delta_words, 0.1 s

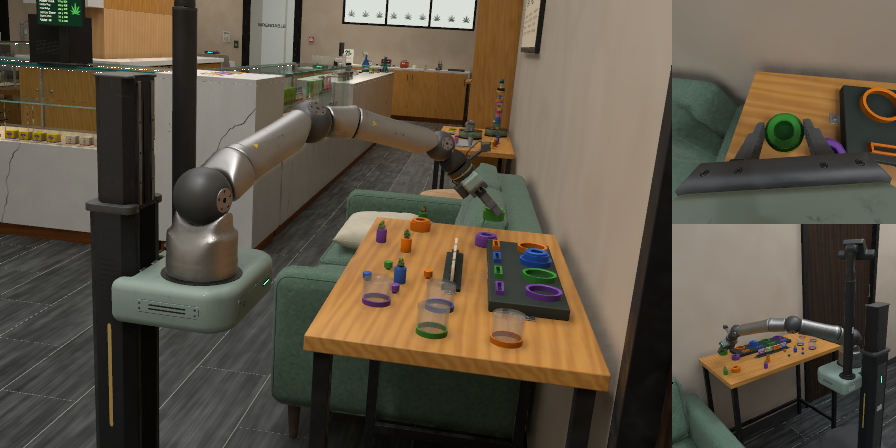R 440 404 1844, 71 70 3, 4 0 -100, 54. Base. Camera 488, 1 25 97, 100 -6 0

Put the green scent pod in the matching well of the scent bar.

R right 2 up 8 near 50 cw 4 close 9 B500500500
